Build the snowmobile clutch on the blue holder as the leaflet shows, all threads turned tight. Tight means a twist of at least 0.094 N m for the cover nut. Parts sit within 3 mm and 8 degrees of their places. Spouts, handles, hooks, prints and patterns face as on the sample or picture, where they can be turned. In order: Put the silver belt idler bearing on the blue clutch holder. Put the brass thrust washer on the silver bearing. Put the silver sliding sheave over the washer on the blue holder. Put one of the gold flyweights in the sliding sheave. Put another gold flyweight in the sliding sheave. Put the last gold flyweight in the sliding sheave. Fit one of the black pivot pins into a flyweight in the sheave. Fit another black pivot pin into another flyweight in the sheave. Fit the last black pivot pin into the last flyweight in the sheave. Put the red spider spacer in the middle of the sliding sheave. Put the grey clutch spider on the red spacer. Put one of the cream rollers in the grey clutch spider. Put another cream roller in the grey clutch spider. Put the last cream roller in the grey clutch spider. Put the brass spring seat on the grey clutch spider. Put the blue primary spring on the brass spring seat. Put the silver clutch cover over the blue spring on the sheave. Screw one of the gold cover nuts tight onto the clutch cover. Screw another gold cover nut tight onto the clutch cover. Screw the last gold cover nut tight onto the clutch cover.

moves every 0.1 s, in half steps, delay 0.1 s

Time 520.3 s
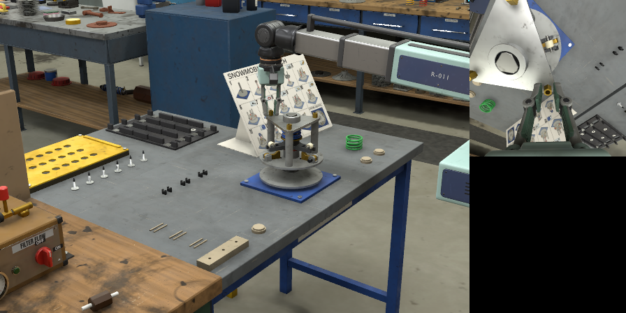C522 R529651715500600500402500482020e548596700

R500500500500336500500
R500500500500338500500
R500500500500338500500
R500500500500338500500
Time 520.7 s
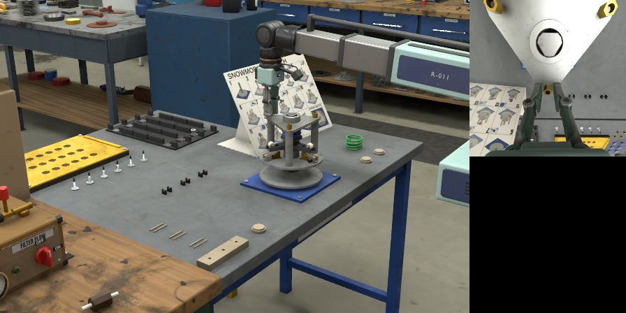C522 R529651715500600500451500413020e548596700

R500500500500338500500
R500500500500338500500
R500500500500338500500
R500500500500338500500
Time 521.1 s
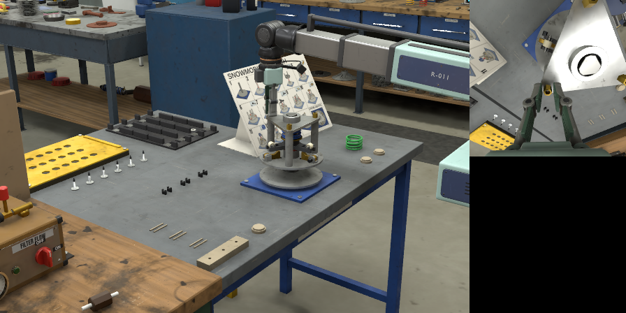C522 R529651715500600500535500406020e548596700

R500500500500336500500
R500500500501336502500
R499500498501344502500
R499500498500386500500
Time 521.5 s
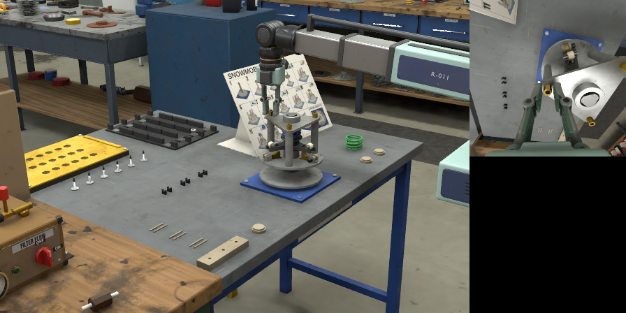C522 R529651715500600500594500467020e548596700

R500500500500434500500
hold
hold
hold
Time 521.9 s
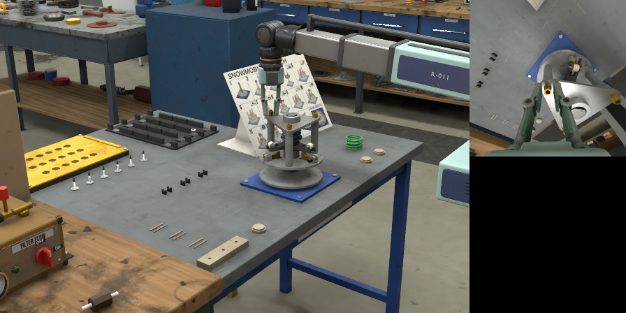C522 R529651715500600500600500506020e548596700

hold
R500500500500500500480
hold
hold
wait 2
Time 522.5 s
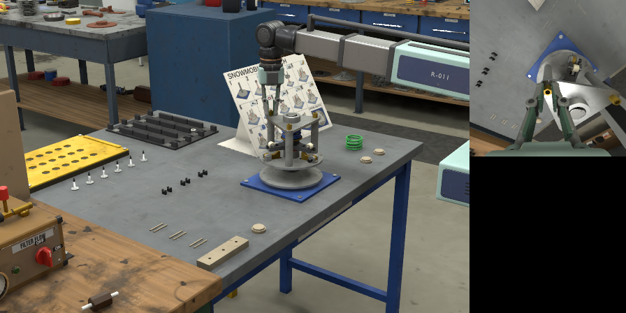C522 R529651715500600500600500506012e548596700

hold
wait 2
R500500500500548500500
R500500500500596500500
R500500500500638500500
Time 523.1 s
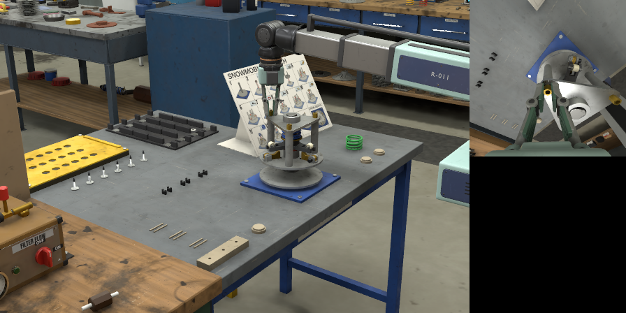C522 R529651715500600500600500503012e548596700

R500500500500654500500
R500500500500660500500
R500500500500662500500
R500500500500664500500
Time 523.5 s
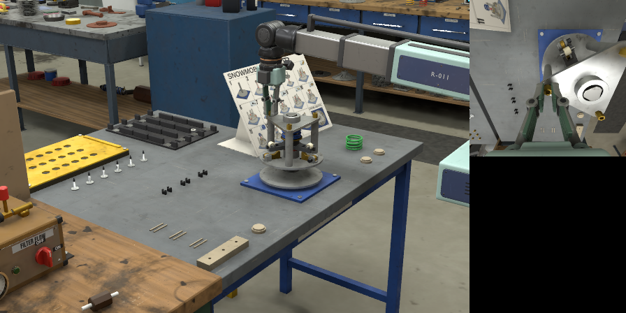C522 R529651715500600500574500433012e548596700

R500500500500664500500
R500500500500662500500
R500500500500662500500
R500500500500662500500
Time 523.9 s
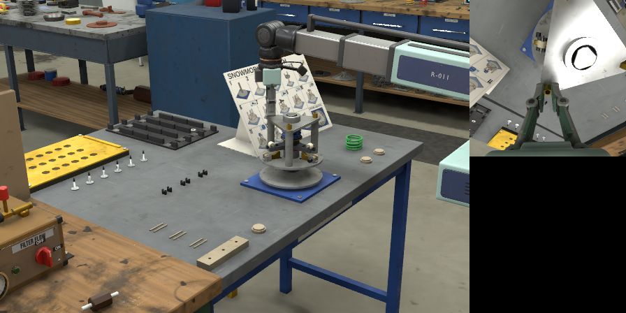C522 R529652715500600500495500400012e548596700

R500500500500662500500
R500500500500662500500
R500500500500662500500
R500500500500664500500
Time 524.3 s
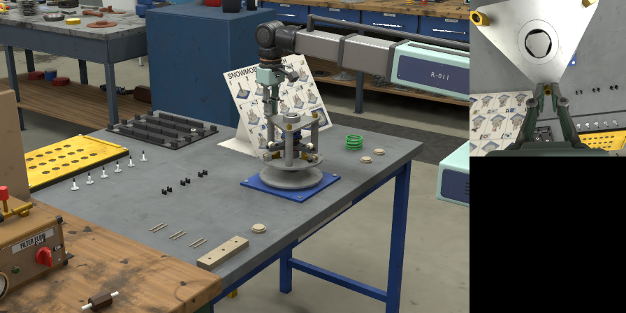C522 R529652715500600501421500439012e548596700

R500500500500664500500
R500500500500664500500
R500500500500662500500
R500500500500662500500
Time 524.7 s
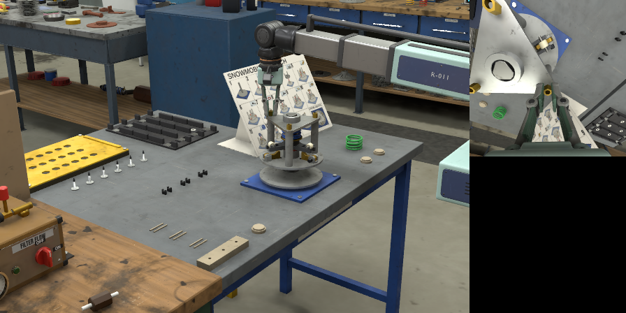C522 R529652715501600500402501522012e548596700

R500500500500662500500
R500500500500662500500
R500500500500662500500
R500500500501662502500
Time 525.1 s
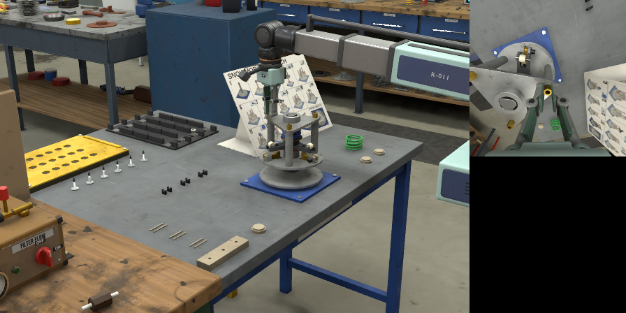C522 R529652715501600500454501589012e548596700

R500500500501656502500
R500500500500616500500
R500500500500568500500
hold
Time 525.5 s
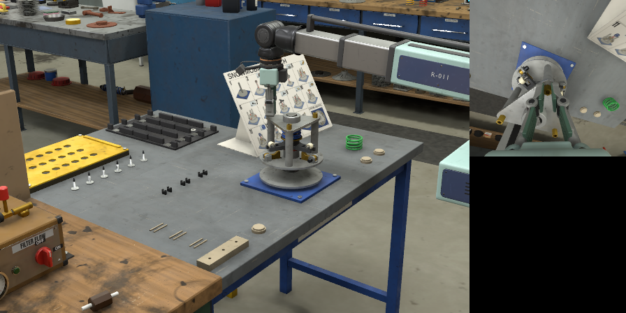C522 R529652715500600500533500594012e548597700

hold
hold
hold
R500500500500500500510
R500500500500500500508
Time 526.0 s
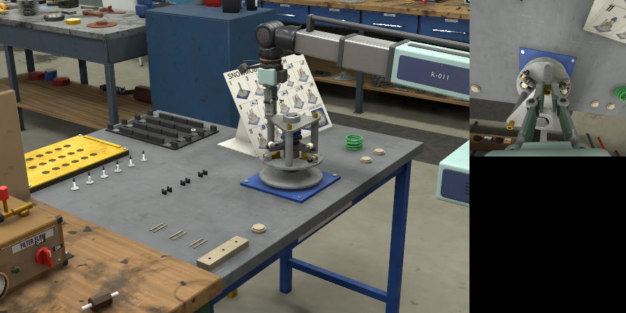C522 R529652715500600500545500589012e548597700

hold
hold
R500500500500492500500
R500500500500452500500
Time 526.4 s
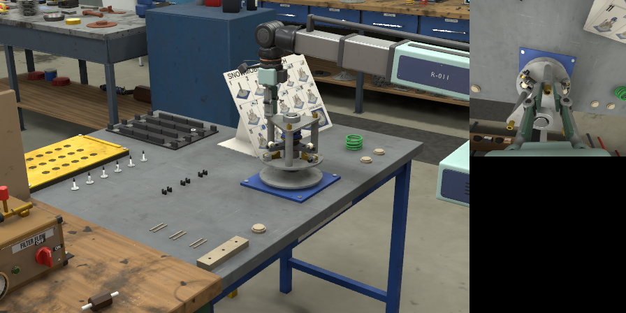C522 R529652715500600500545500589020e548597700

R500500500500404500500
R500500500500364500500
R500500500500346500500
R500500500500340500500
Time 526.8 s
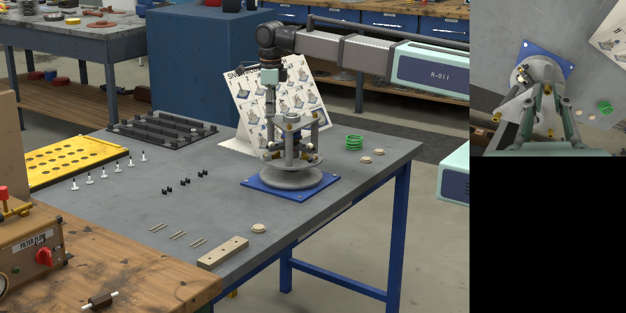C522 R529652715500600500508500600020e548597700

R500500500500338500500
R500500500500338500500
R500500500500338500500
R500500500500338500500
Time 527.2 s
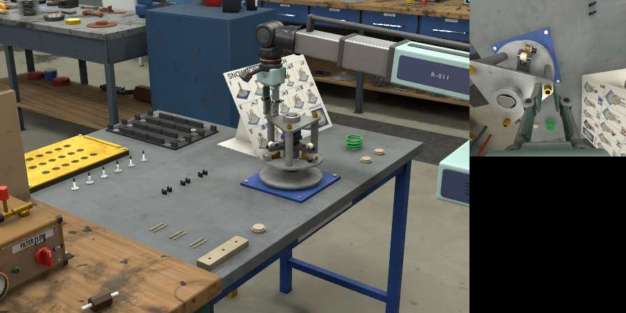C522 R529652715500600500430500571020e548597700

R500500500500338500500
R500500500500338500500
R500500500500336500500
R500500500500336500500
